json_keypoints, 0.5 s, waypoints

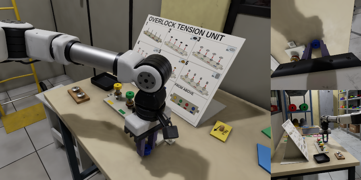R 718 -102 21, 0 0 -100, -100 -1 0, 28. Camera 478 -342 417, 54 65 -54, 78 -62 3
{"arm": {"points": [718.4, -102.5, 141.2, 741.6, -102.2, 21.1, 694.0, -102.5, 21.3]}}

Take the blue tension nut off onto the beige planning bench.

{"arm": {"points": [718.4, -102.5, 138.3, 738.6, -102.2, 18.2, 697.0, -102.5, 18.4]}}
